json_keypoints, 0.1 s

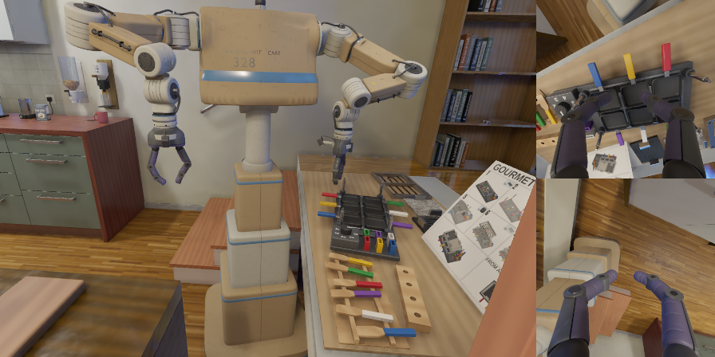R 330 -295 228, 0 0 -100, 7 -100 0, 23, tips 0 -20 146, 0 20 146. L 218 256 163, 0 0 -100, -80 60 0, 41, tips 0 29 146, 0 -28 146. Base. Camera 1102 -177 515, -92 19 -35, 19 98 3
{"right": {"points": [330.3, -295.0, 347.6, 328.7, -273.6, 227.6, 331.8, -316.6, 227.6], "thumb": [0.0, -20.1, 145.9], "index": [0.0, 19.7, 146.3]}, "left": {"points": [217.7, 255.8, 282.7, 193.2, 274.0, 162.7, 241.9, 237.4, 162.6], "thumb": [0.0, 29.2, 146.4], "index": [0.0, -28.4, 146.2]}, "base": [0.0, 0.0, 0.000]}

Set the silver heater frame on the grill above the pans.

{"right": {"points": [329.9, -295.3, 347.6, 328.3, -274.0, 227.5, 331.3, -316.9, 227.6], "thumb": [0.0, -19.3, 145.2], "index": [0.0, 19.6, 145.8]}, "left": {"points": [208.4, 267.3, 280.0, 185.8, 283.5, 160.1, 230.4, 251.0, 160.0], "thumb": [0.0, 24.7, 146.4], "index": [0.0, -25.4, 147.2]}, "base": [-0.1, 0.0, 0.000]}
